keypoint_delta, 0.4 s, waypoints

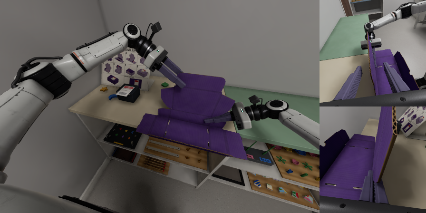R 246 423 367, -82 51 24, 28 0 96, 2. L 98 220 409, 78 58 -23, -28 0 -96, 60. Base. Head 15 42. Camera 1329, 0 67 74, 100 0 0

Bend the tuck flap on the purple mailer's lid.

R500502500502500504499500495 L499500500513500539490500462 B500500500 E500500
